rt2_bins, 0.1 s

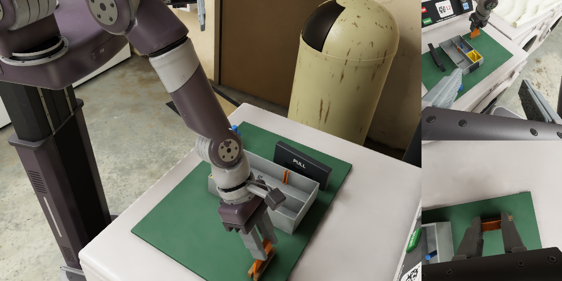R 563 -321 73, 45 -15 -88, -32 -95 -1, 31. L 275 60 316, 32 -75 -58, -93 -37 -4, 94. Camera 577 -749 680, -21 74 -64, 96 27 0

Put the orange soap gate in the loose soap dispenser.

0 128 128 135 128 128 128 190 128 128 128 128 128 128 0
